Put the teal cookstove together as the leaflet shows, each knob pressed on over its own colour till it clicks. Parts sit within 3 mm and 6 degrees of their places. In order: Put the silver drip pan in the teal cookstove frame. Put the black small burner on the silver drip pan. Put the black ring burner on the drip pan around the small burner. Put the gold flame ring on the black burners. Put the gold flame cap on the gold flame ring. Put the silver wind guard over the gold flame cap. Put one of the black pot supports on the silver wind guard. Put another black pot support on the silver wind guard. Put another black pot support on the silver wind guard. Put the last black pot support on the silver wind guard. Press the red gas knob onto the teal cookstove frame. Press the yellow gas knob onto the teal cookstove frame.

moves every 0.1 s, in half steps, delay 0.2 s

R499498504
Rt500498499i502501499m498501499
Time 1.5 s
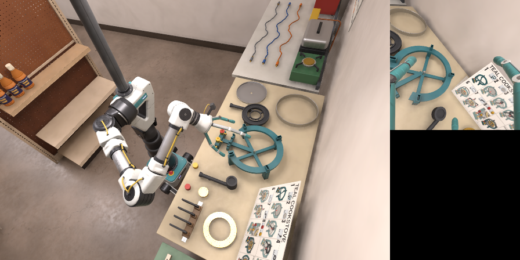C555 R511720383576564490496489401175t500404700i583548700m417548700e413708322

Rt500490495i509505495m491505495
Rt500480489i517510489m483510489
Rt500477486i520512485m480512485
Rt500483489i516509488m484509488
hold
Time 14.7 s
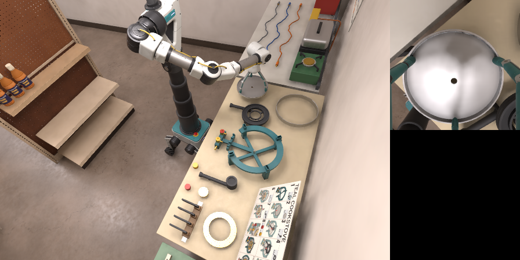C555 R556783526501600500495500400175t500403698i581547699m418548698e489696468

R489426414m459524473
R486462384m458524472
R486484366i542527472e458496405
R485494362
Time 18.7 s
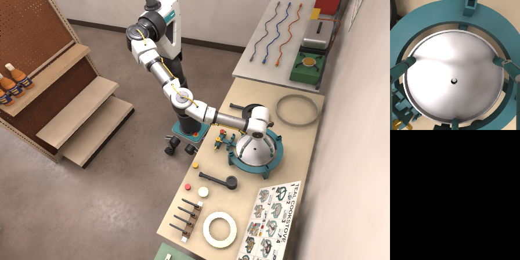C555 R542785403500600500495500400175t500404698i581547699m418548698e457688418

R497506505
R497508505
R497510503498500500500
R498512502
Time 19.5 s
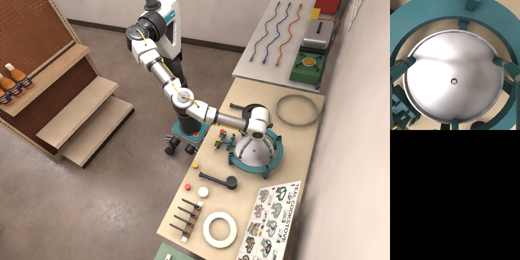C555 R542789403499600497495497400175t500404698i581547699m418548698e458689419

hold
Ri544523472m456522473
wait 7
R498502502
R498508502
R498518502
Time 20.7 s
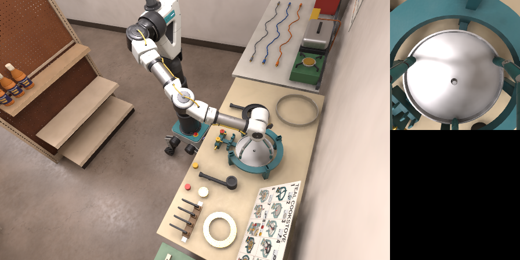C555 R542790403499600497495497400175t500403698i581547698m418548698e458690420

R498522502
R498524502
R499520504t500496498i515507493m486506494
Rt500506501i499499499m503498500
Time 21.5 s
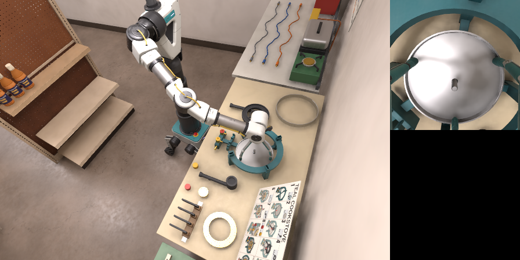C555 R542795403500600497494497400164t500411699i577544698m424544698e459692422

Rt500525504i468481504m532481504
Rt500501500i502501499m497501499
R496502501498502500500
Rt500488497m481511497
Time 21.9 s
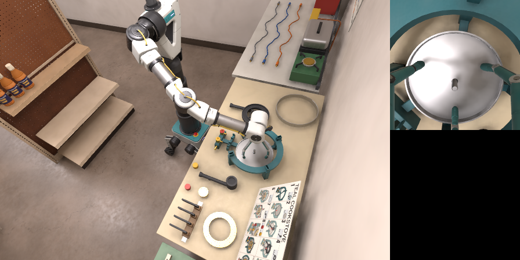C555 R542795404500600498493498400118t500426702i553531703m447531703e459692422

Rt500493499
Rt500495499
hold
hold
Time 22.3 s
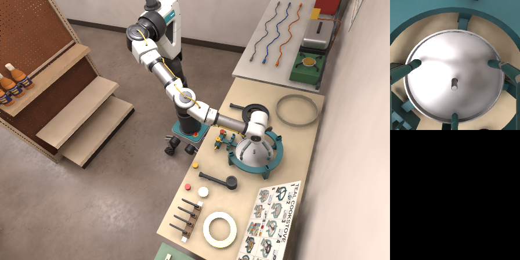C555 R542795403500600497492497400156t500413699i572541699m428542700e459692422

R501486504t500501500
R501470504
R501438504t500502500
R498408502t500502501
R498382502t500502501
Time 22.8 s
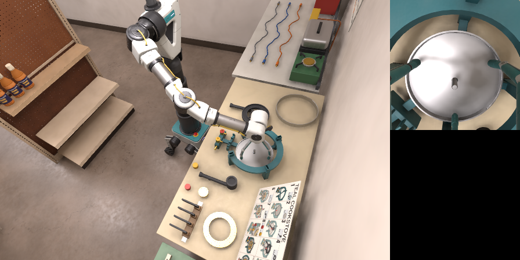C555 R542792403500600497492497400155t500414699i572541699m428542700e458690420

R498370502e482452467
R498370502
R498378502
R499404504
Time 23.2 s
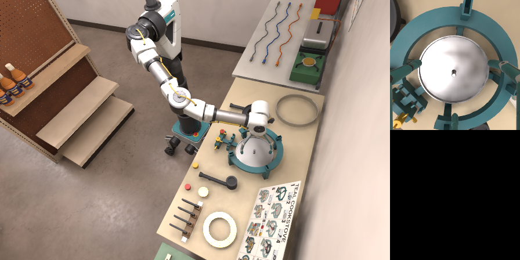C555 R542772403500600497492497400154t500416700i572541699m428542700e454682414

R499432504
R499462504
hold
hold
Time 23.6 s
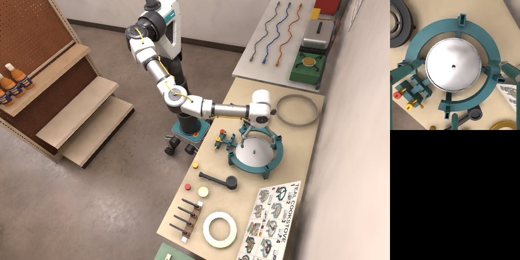C555 R542760403500600497492497400154t500416700i572542699m428542700e453677412

hold
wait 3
R499494506
hold
hold
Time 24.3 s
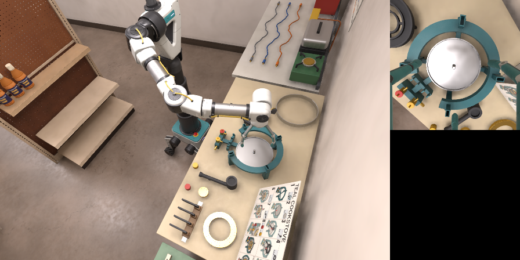C555 R542759403500600497492497400154t500416700i572541699m428542700e453677412

hold
hold
B502498500
B509490500
R498498502 B519478500
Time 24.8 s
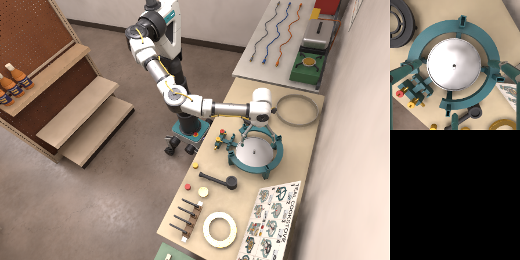C555 R542758404500600497492497400154t500416700i572541699m428542700e453677411

B528468500
B531465500
B527469500
B517481500
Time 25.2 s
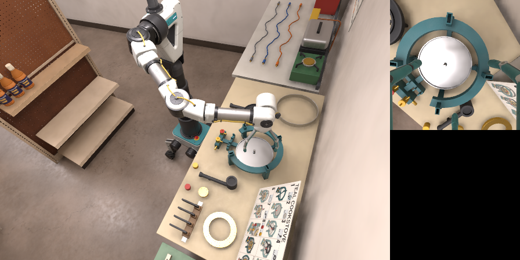C555 R545759389499600497493496400154t500416700i572541699m428542700e455677396

hold
B501501500
hold
B501499500
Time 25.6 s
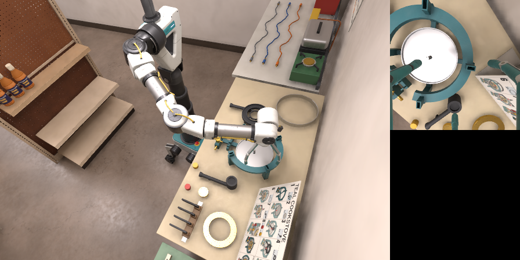C555 R544759381500600497492497400154t500416700i572542699m428542700e457676390

B502496500
B504494500
B504494500
B505494500
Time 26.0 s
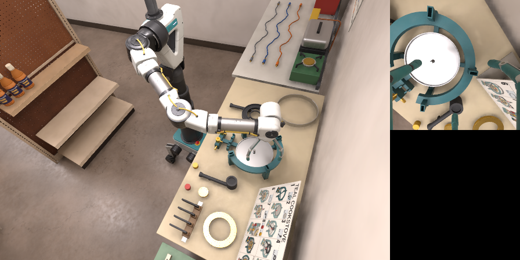C555 R546758382499600496493496400154t500416700i572541699m428542700e457677389

B505494500
B506494500
B506494500
B506493500
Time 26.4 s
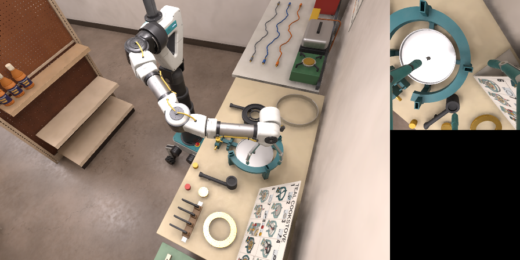C555 R546759377500600497492497400154t500416700i572541699m428542700e457677385

B507492500
B507492500
B507492500
B507492500
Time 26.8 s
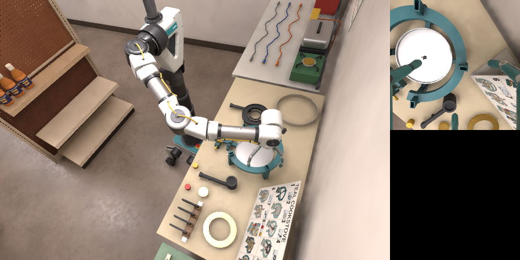C555 R546758374500600497492497400154t500416700i572541699m428542700e458677381

B508491500
B508491500
B507492500
B507492500
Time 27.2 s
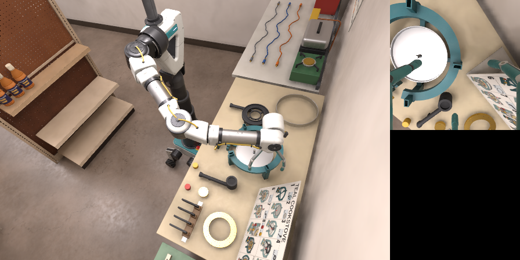C555 R547758369500600497492497400154t500416700i572541699m428542700e458677376

B507492500
B507493500
B506493500
B506493500
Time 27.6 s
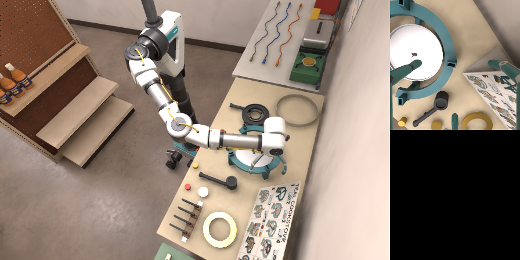C555 R548759364500600497492497400154t500416700i572541699m428542700e459677372

B505494500
B505495500
B504495500
B503496500
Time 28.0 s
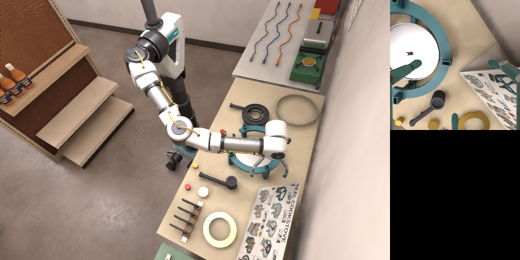C555 R548759361500600497492497400154t500416700i572541699m428542700e459677369

B503497500
B502498500
B502498500
hold
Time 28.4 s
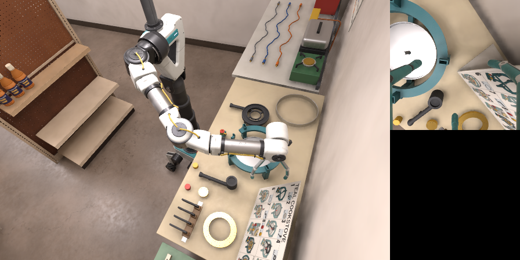C555 R548758359500600497492497400154t500416700i572542699m428542700e460677367

hold
hold
B501499500
B501498500
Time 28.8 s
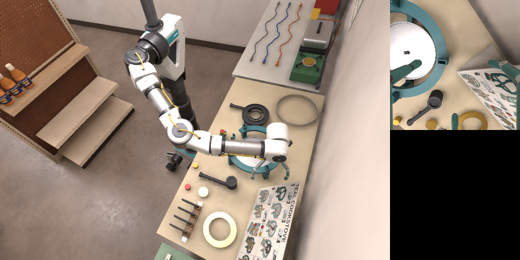C555 R549759359500600497492497400154t500416700i572541699m428542700e460677367

B502497500
B502497500
B503497500
B503497500
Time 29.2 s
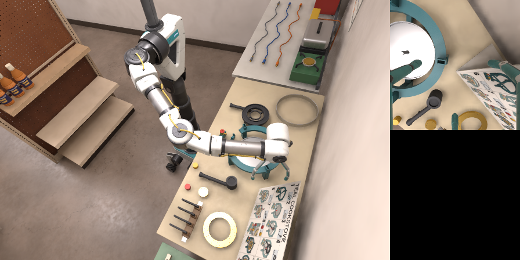C555 R549758358500600497492497400154t500416700i572541699m428542700e460677365

B504496500
B504496500
B504496500
B503496500
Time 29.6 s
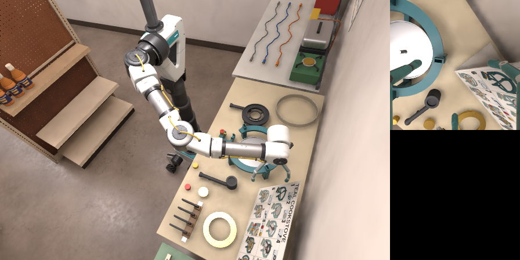C555 R549759356500600497492497400154t500416700i572541699m428542700e460677363

B503496500
B503496500
B503497500
Ri501502501 B503497500
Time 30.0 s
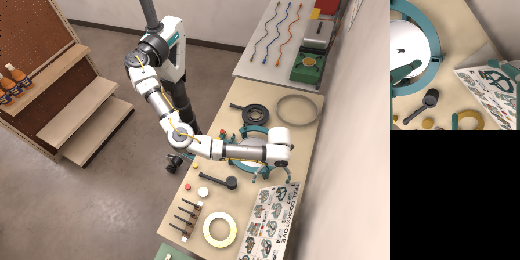C555 R549758354500600497493497400154t500416700i572541699m428542700e460677361

B503498500
B502498500
Ri500502500 B501498500
Ri500502499
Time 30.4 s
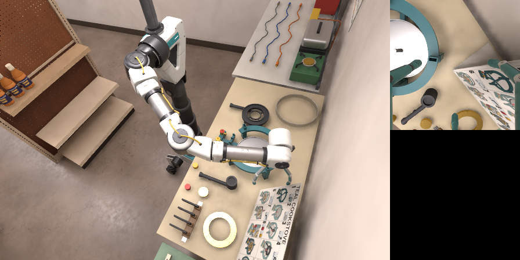C555 R550759352500600497493497400155t500416700i573541700m428542700e461677360

hold
Ri499502499
hold
Ri499502500
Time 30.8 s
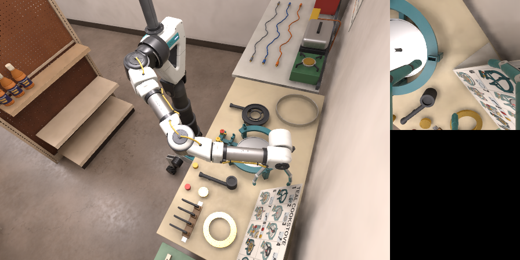C555 R550759352500600497493497400155t500416700i573541699m428542700e461677359

Ri499502500
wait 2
R495498503500504498500t500505500i495497500m504498500
R487500505499508496500t500511500i490494500m509495500
R475502508496518493500t500511500i490493500m510495500
R466504512495528489500t500511500i489494500m510494500
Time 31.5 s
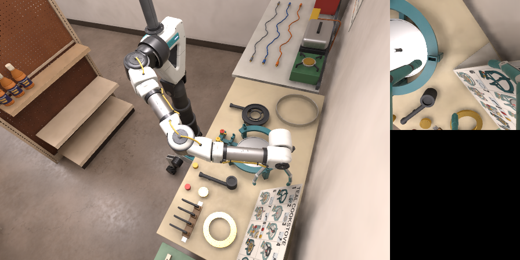C555 R549759352500600497492497400148t500419700i569541699m430540700e460677359

R458508514495536485500t500511500i489494500m510494500
R452510513496540482500t500511500i489494500m510494500
R448510514496542482500t500511500i489493500m510494500
R446512514498542482500t500511500i489494500m510494500
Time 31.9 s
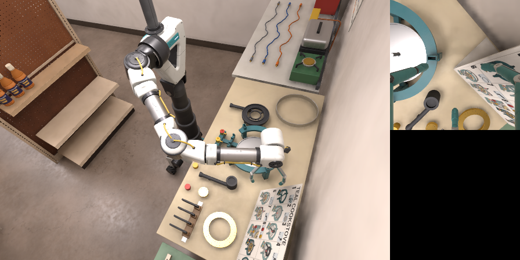C555 R544760353506600493476495403116t500435700i555532699m444532700e449678354

R448512516500544482500t500511500i491495500m510494500
R448514516500544484500t500505500i496497500m504498500
R448516516503544485500t500505500i498498500m504498500
R446520514503544485500t500507499i491495499m508495499
